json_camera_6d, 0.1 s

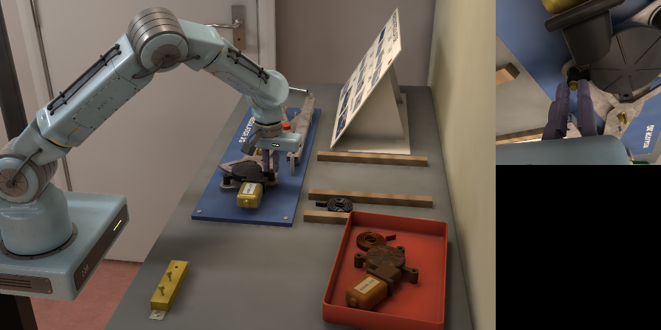R 51 2 1472, 4 89 45, -95 -11 30, 12. Base. Camera 727, -4 -89 -46
{"arm": {"position": [0.051, 0.002, 1.472], "rotation": [-0.322, 0.441, -0.838, -0.946, -0.113, 0.304], "gripper": 0.012}, "base": [0.000, 0.000, 0.000]}

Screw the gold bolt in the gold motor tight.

{"arm": {"position": [0.051, 0.004, 1.469], "rotation": [0.130, 0.447, -0.885, -0.991, 0.094, -0.097], "gripper": 0.012}, "base": [0.000, 0.000, 0.000]}
